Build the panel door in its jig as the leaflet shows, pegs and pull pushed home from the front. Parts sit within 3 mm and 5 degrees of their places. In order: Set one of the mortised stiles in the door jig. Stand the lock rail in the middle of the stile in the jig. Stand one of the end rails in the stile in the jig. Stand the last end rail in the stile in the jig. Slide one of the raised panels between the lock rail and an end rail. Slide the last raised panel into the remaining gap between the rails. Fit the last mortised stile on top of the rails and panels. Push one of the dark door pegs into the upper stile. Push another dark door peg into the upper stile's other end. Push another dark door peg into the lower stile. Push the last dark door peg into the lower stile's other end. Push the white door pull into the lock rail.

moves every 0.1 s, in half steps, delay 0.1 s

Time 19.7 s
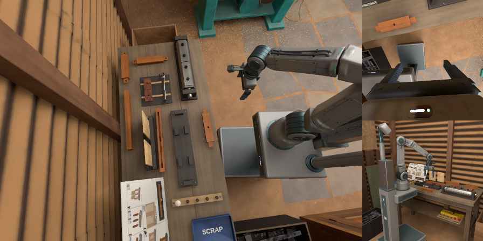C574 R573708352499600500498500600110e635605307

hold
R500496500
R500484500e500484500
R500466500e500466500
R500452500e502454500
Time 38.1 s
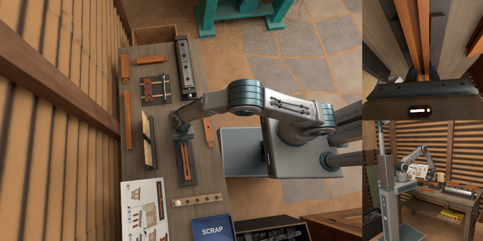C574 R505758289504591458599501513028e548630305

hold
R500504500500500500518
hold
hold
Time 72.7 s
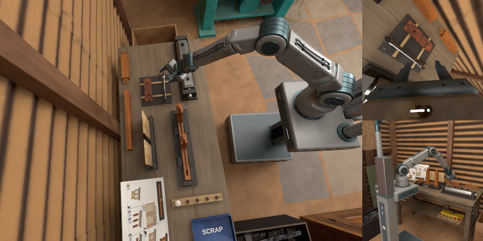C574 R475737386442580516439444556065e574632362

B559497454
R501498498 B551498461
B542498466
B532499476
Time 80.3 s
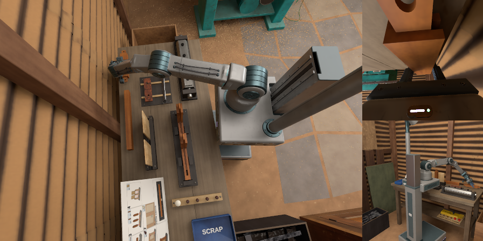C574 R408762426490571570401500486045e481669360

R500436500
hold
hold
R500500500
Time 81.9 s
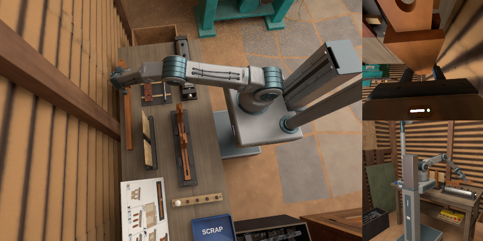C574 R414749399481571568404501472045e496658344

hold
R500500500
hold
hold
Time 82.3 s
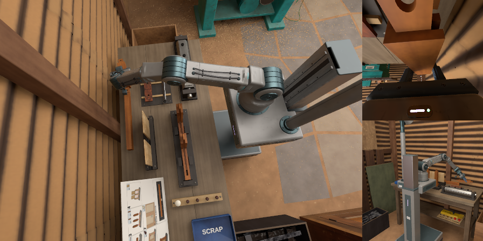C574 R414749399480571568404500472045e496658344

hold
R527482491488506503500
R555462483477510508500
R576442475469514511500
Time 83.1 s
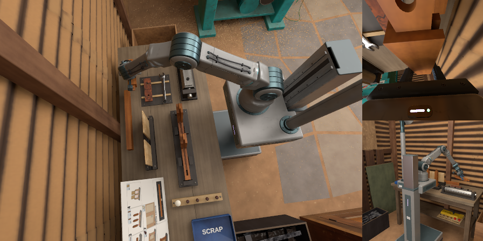C574 R432737393480583551402486486045e507629346

R587430462473520515500
R585430460475520514500
R582428456479520514500
R578426450481520516500
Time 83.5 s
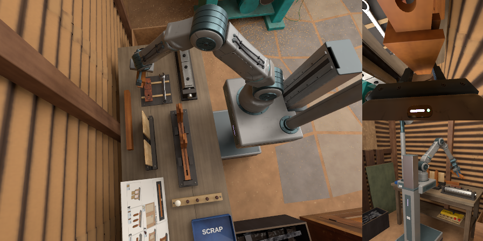C574 R450722385477590538403474503045e524607348

R575426445482520518500
R571426441484520518500
R568428437486520517500
R562428432488520519500
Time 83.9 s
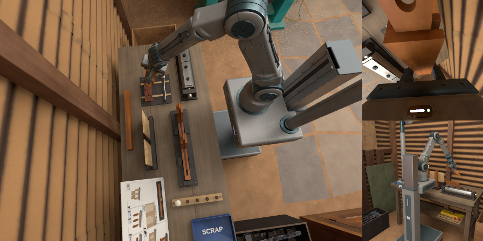C574 R467705373470591530410463522045e549589343

R557428426488520521500
R551430421488520521500
R546434417490520521500
R540440410490520523500
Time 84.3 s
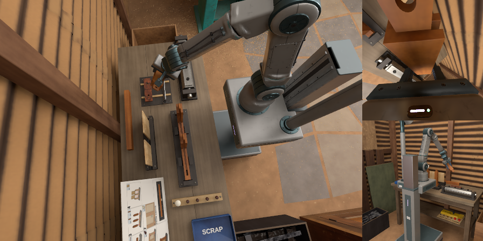C574 R479691358460588527421452538045e572582339

R533444404490520523500
R529448401490520525500
R522454397488518525500
R520462392488516525500
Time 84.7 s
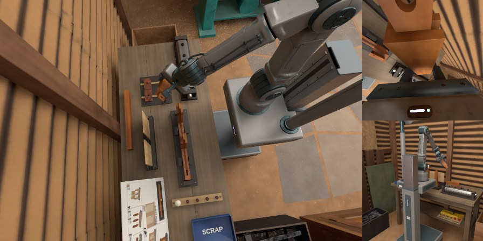C574 R486680338449582527436443551045e586580339

R515470388486516525500
R513480386485516528500
R511490384482516526500
R509504383482514526500
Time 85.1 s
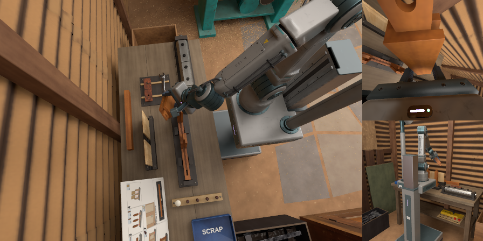C574 R489674315438574526453438563045e586580337

R507516383480512524500
R509530387476512522500
R514540392472512521500
R517554400471510517500
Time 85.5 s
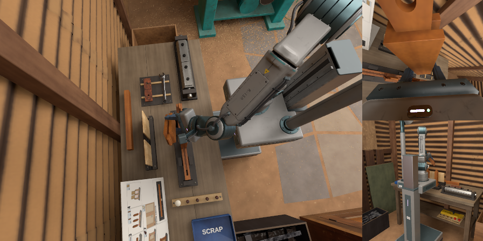C574 R491677294430568523468441574045e578581330

R519566406469508513500
R522578414467508509500
R525584421467508507500
R530590431466508503500
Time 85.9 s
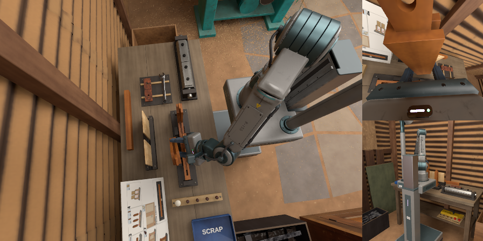C574 R495691274425564514478456587045e566586317

R532594437464508499500
R535600442461506496500
R535600448463506491500
R534588457467506491500
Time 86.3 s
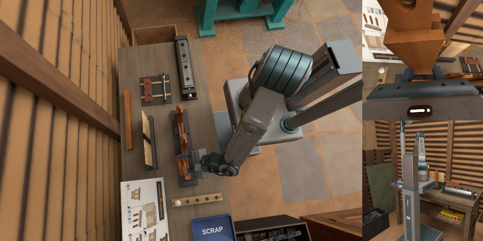C574 R503713259426567500484481597045e553598299

R529572465473506491500
R520548478481504492500
R511526489489502495500
R504508496494500499500
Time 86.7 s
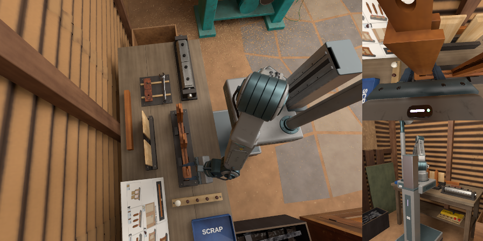C574 R508726253429570492487498599045e548604293

R502502500
hold
hold
hold
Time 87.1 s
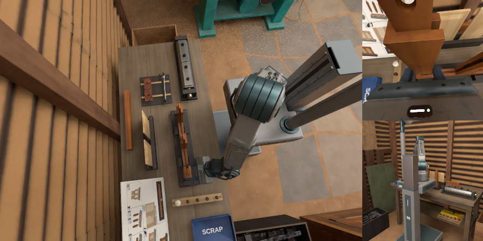C574 R508727253430571491487500599045e548604293

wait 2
R504508502
R508516503500498500500
R508520501
R504516500
R500516500
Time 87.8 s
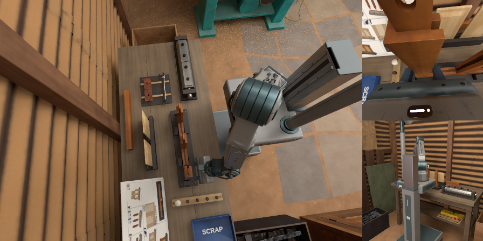C574 R509730253430571490486500599045e546606291

R500520502
R500526502
R500528500
R500528500
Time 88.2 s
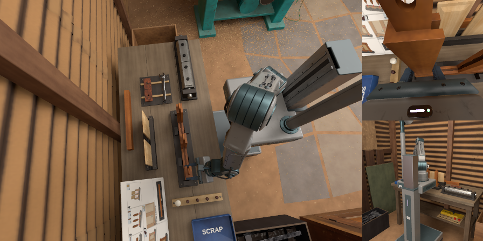C574 R509734253430571490486500599045e544610288

R500524500
R500514500
R502506500
hold
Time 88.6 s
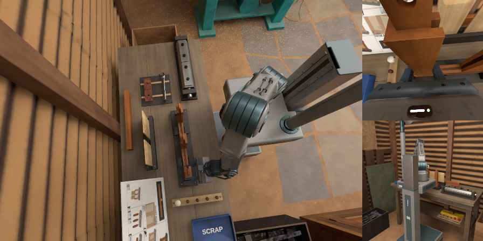C574 R509738253430570490486500599045e542614286

hold
R500506500500500498517
hold
hold
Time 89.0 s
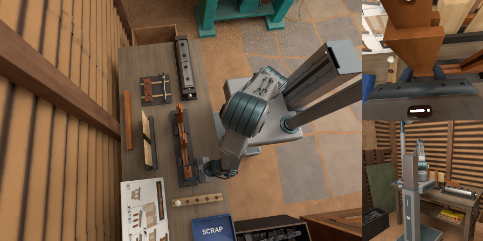C574 R509739253430570490486501599062e542614286

R500500500
hold
hold
hold
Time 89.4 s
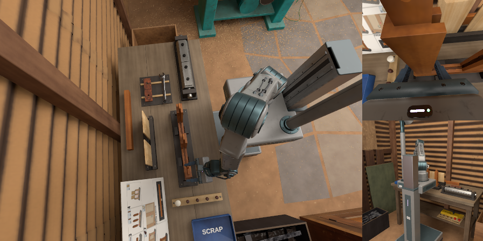C574 R509739253430571490486501599062e541614286

hold
hold
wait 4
R520478504e524478504
R543456508
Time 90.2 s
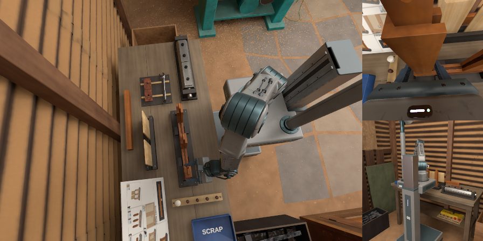C574 R509739253430571490486501599062e541614286

R557438513499508494500
R556434517499516488480
R545430526496524482500
R534426537492530481500
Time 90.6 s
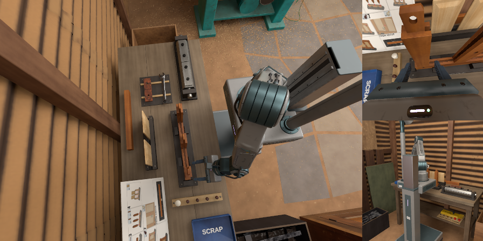C574 R519728255432573493491502600058e551603291

R517422549488532481500
R503424554488532481500
R492430559488532481500
R482436562486532481500
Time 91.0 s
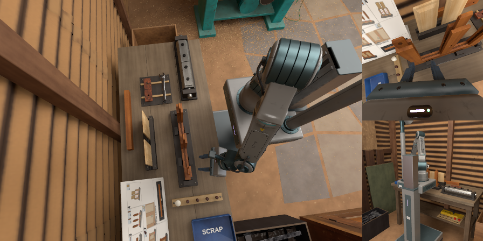C574 R524713264442581501513509599042e562589309

R470444563486532481500
R460452564486534483500
R450462565488534483500
R444472566488534483500
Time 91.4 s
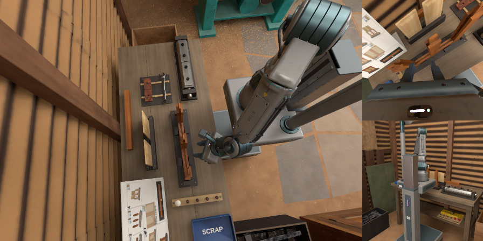C574 R517699278455589504540516590042e574582328

R438482566491534485500
R434492565491534485500
R430500561492536485500
R426508561492536485500
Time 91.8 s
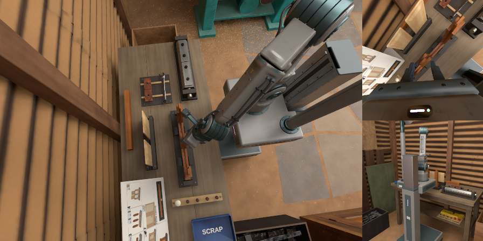C574 R505696290465593507560516579042e573582331

R421514558495536486500
R421520556495536486500
R421526554495536488500
R419530554495534488500
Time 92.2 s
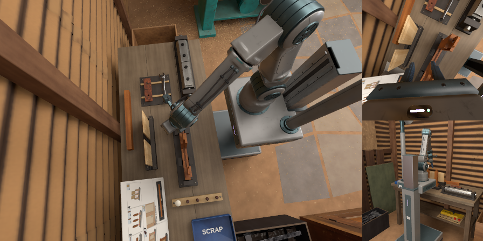C574 R489699302478597510579512560042e560585332

R418534550495534486500
R418538548493536487500
R420540544493536487500e412552523
R422540542491534487500
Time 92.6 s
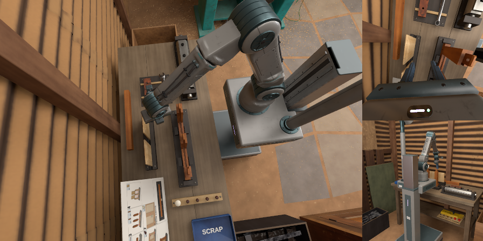C574 R472706312490599510593506537042e542593334

R429538537487528489500
R439532530487522493500
R460520520490514497500
R479510510494508501500
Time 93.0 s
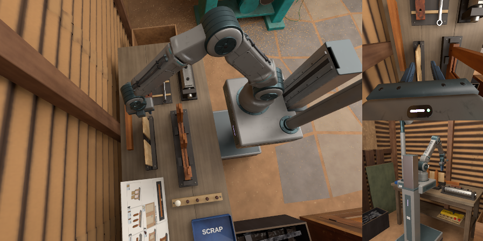C574 R456714320500600502599499515042e525606340

R492504503
hold
hold
hold
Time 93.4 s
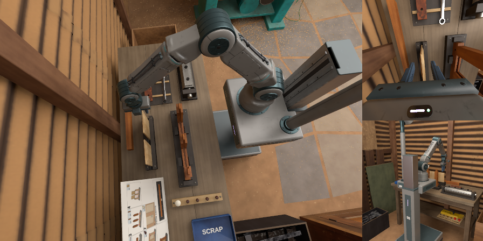C574 R454715321500600500599500513042e524606341

hold
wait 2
R500528476498500500500
R500556454
R502572454
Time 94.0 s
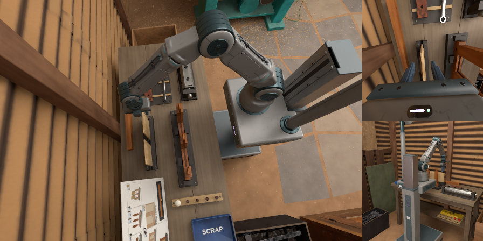C574 R454720317500600500599500513042e522609339

R501568470
R504556484
R503542490
R501522492
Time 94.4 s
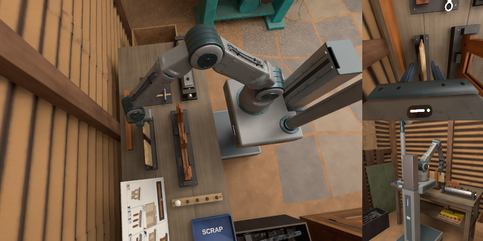C574 R455731312500600500599500513042e517614335

R500506498
hold
R500498502500500500460
R500500500500500500460
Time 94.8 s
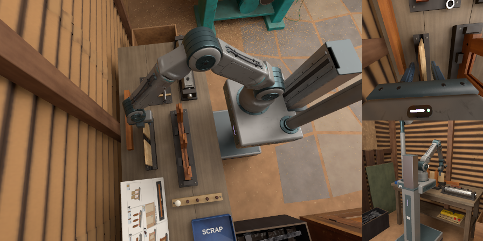C574 R455733312500600500599500513038e516615335

R500500500500500500478
hold
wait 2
R500468500
R500434500
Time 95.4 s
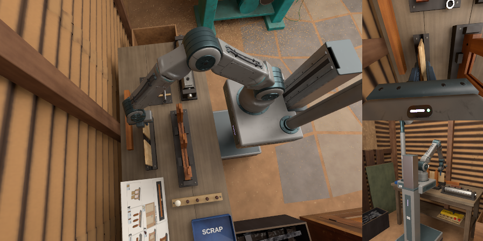C574 R455733312500600500599500513016e516615335

R504402500e540454514
R508390499
R514384501
R522386498
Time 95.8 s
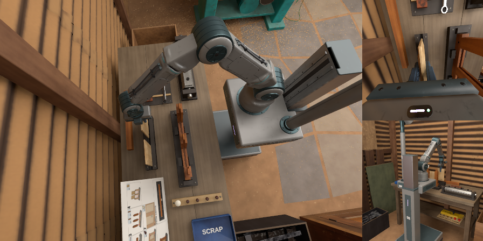C574 R455716312500600500599500513016e524607337

R528388497
R530388497
R532388497
R532388495
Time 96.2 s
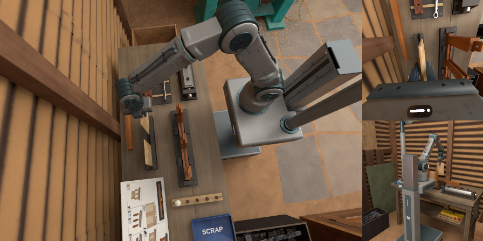C574 R461692311500600500599500513016e536596337

R532390495
R532390495
R534390497
R534388497
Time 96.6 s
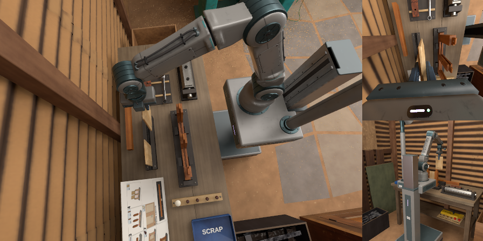C574 R467669310500600499599500513016e549589337

R536390497
R536392497
R534394499
R534406499
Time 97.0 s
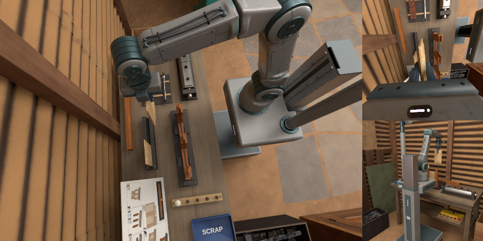C574 R475647310500600499599500514016e559585337

R542468498
R552532495
R560570494
R562576494
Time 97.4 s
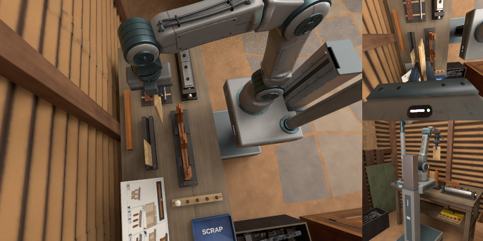C574 R483639309500600499599500514016e567583337

R562576494
R560574494
R554566495
R544554496
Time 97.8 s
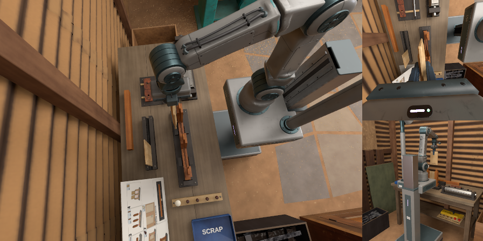C574 R496655308500600499599500513016e578581337

R530534497
R516518498
R506506499
hold
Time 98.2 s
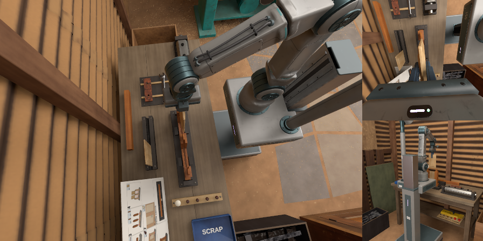C574 R503663307500600499599500513016e582580337

hold
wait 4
R496506496
R493514495
R493524495
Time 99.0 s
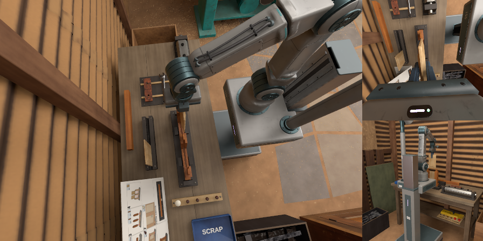C574 R503664307500600499599500513016e582580337

R498528498
R502532500
R500536502
R500538500
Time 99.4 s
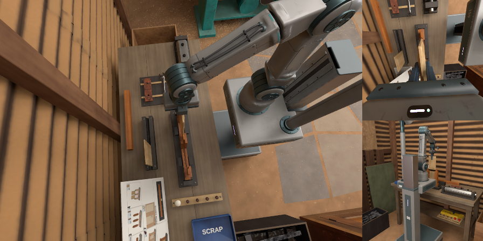C574 R502669306500600499599500513016e579581337

R500536500
R500520500
hold
hold
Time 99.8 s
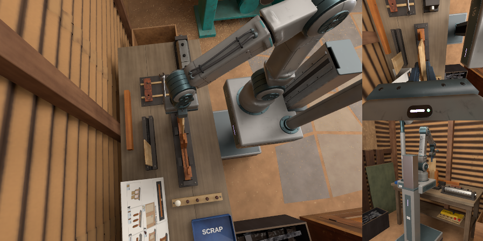C574 R502676306500600499599500513016e576581337

R500500500
R500500500
R500518500
R500550500
R500582500
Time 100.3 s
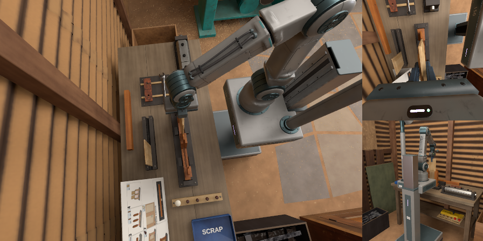C574 R502677306500600499599500513016e576581337

R500598500500498500500
R500604500e434518500
R500604500e426522501
R500598500
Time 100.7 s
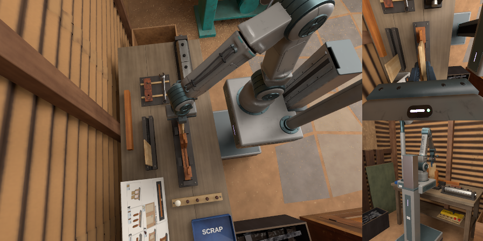C574 R502699306500600500599500514016e561585336

R500584500
R500566500
R500548500
R500532500
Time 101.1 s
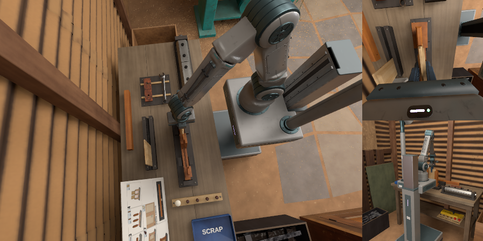C574 R502716306500600500599500514016e549589334

hold
hold
R498506500500500500524
hold
